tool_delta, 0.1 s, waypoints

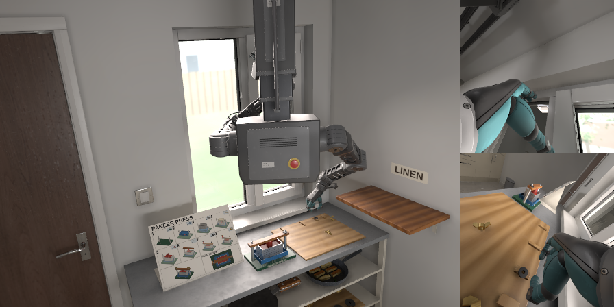R 458 919 1754, 0 100 -1, -91 0 -42, 23, tips 17 21 107, 17 74 108, 6 44 74, -10 40 66. L 157 15 1736, -40 -9 91, 44 85 28, 96, tips 15 12 123, 21 -106 124, 4 -106 125, -13 -107 122. Base. Camera 982, -2 28 96, 100 7 0

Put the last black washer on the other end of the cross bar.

R503501510500500500501t500500500i500500500m500500500r500500499 L499500501501500500500 B500500500
